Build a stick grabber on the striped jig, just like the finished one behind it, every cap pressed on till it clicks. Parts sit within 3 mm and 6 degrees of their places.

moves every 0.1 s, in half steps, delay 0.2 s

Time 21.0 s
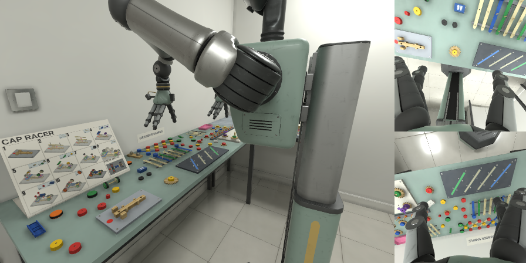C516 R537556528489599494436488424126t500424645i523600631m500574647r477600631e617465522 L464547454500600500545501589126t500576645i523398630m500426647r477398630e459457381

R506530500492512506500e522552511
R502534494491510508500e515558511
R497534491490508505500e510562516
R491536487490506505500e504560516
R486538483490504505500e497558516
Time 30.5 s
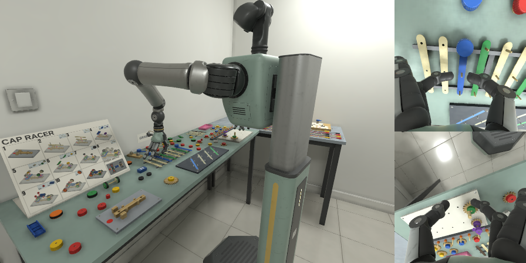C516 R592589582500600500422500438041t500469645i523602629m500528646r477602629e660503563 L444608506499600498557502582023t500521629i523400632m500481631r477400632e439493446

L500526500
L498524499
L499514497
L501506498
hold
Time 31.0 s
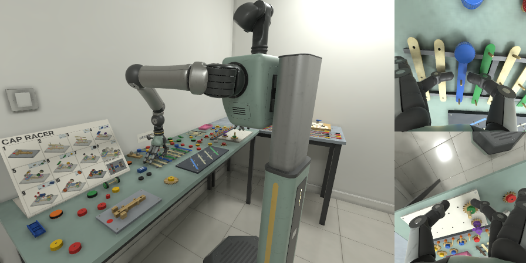C516 R592589582500600500422500438041t500469645i523602629m500528646r477602629e660503563 L443614507499600498557502582023t500521629i523400632m500481631r477400632e439497448

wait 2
Lt500496500i500497498m500504500r500497498
Lt500494500m500505500
Lm500505500
Lt500496500m500505500
Lt500497500m500505500
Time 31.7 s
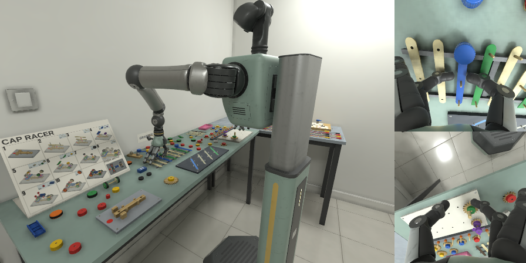C516 R592589582500600500422500438041t500469645i523602629m500528646r477602629e660503563 L443614507499600498557502582015t500517629i523398630m500485631r477398630e439497448

Lt500497500m500505500
Lt500501499m500501499
Lt500499498i500502502m500504497r500502502
Li500506505m500505497r500506505
Lt500497499m500505498
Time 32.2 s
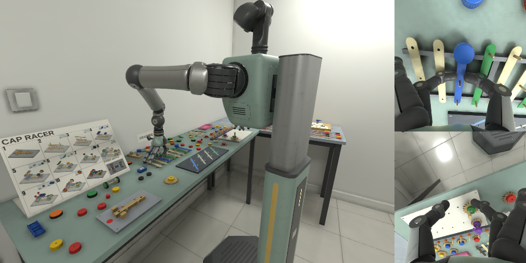C516 R592589582500600500422500438041t500469645i523602629m500528646r477602629e660503563 L443614507499600498557502582010t500515629i523398629m500488631r477398629e439497448

L499494496t500497499i500506505r500506505
L501482496i500506505r500506505
L503464497500494500500i500507505r500507505
L511444493500480500500m500505497
L528438485499454502500
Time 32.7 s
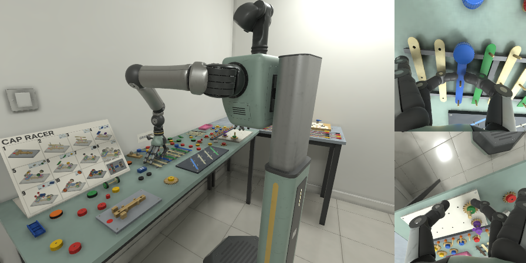C516 R592589582500600500422500438041t500469645i523602629m500528646r477602629e660503563 L443612507499600498557502582009t500516629i523406636m500488631r477406636e439495447

L549446476497426501500i500504502r500503502
L569462467496408499500i500504502r500504502e493498481
L582476458496398499500i500504502r500504502e496504486
L589490456494394498500i500505502
L591496455494394498500i500504502r500504502
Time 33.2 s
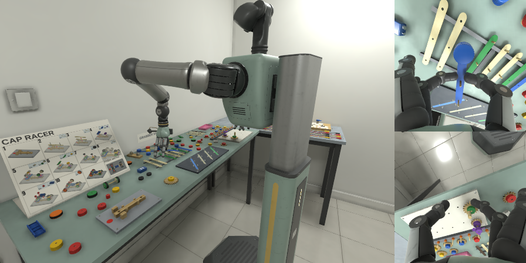C516 R592589582500600500422500438041t500469645i523602629m500528646r477602629e660503563 L458598500500600496490504599009t500516629i523414641m500488631r477414641e437492440

L591498455494394498500
L589500454495394496500e494522492
L585500455497394495500
L578500459499396496500
L565510466497404495500
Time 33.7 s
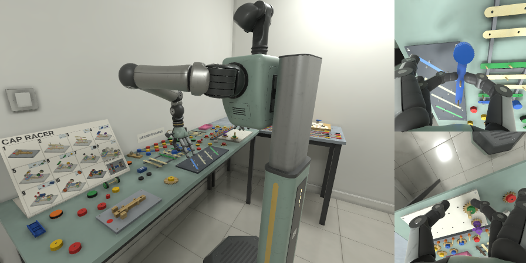C516 R592589582500600500422500438041t500469645i523602629m500528646r477602629e660503563 L481598489506600496416507553009t500516629i523418643m500488631r477417643e435498437

L553522472499414496500
L538530480499432497500e501532503
L521536486499454497500e503528503
L511530493500476500500
L504518495
